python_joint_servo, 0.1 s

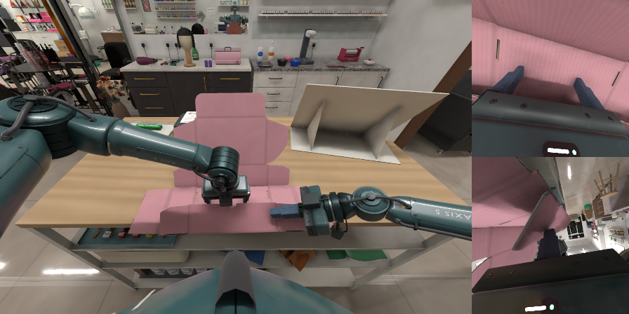R joints 67 72 -98 125 -46 21 -77, 352 -106 889, 16 88 -44, -98 18 1, 0. L joints 95 18 -110 110 -107 73 -81, 412 27 857, 24 1 -97, 5 -100 0, 100. Torso joints 362. Base. Head 0 41. Camera 111 0 1298, 75 0 -66, 0 -100 0
right.servo_j([1.170, 1.250, -1.710, 2.176, -0.795, 0.372, -1.338])
right.gripper.move(0.000)
left.servo_j([1.651, 0.322, -1.914, 1.921, -1.862, 1.274, -1.421])
left.gripper.move(0.100)
torso.move(0.362)
base.move(0.000, 0.000, 0.000)
head.move(-0.001, 0.719)

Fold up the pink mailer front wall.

right.servo_j([1.159, 1.254, -1.706, 2.177, -0.793, 0.356, -1.346])
left.servo_j([1.635, 0.319, -1.928, 1.912, -1.864, 1.265, -1.434])
torso.move(0.361)
head.move(-0.003, 0.719)
